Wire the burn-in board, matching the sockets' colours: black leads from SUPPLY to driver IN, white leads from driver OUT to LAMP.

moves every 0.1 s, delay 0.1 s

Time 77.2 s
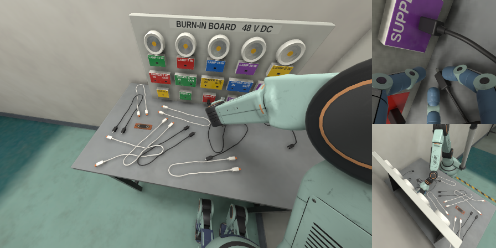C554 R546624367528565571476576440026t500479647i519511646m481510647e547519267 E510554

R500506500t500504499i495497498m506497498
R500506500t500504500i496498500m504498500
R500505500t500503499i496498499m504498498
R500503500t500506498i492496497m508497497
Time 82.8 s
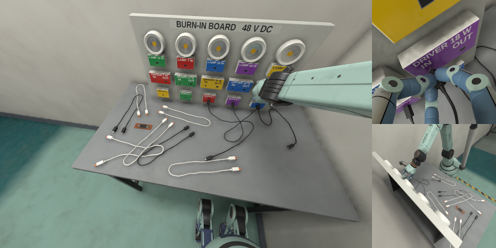C554 R585593363535563569536559428003t500496642i513503645m489502644e556508244 E510554

R503504511
R503504511
R504504513
hold
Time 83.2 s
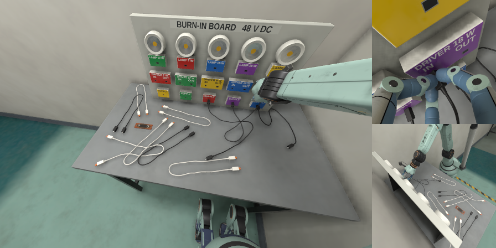C553 R585593365535563569536559428002t500497641i512505645m489503645e556509247 E510554

R504505512i470485477m530486477
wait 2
R503504507t500506496i483491490m517492490
R502503502t500500501i499500500m501500500
R501502499t500498500i502501500m499501500
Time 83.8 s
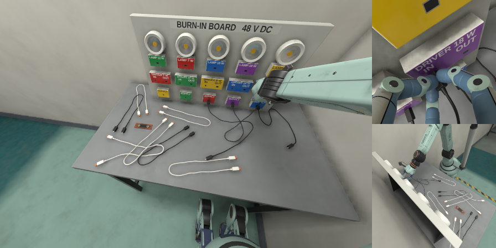C553 R585593365535563569536559428003t500497641i512505645m488504645e556509247 E510554

R500501496t500496500i503502500m497502500
R499499492t500491501i505504500m495504500
R496496487t500487503i505506501m495506501
R492488481t500489504i503503501
